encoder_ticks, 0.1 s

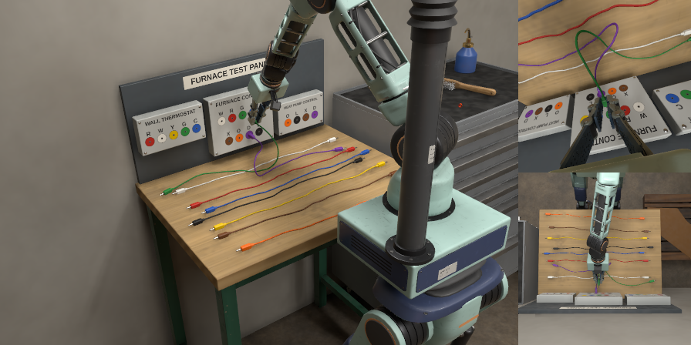R joints -24 32 -26 104 44 15 -34, 674 26 167, 57 0 -82, 1 100 0, 11. Torso joints 407. Base. Camera -622 742 785, 77 -42 -48, -51 -86 -6
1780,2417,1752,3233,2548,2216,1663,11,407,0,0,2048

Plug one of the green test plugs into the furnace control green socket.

1795,2420,1768,3224,2552,2216,1650,0,407,0,0,2048
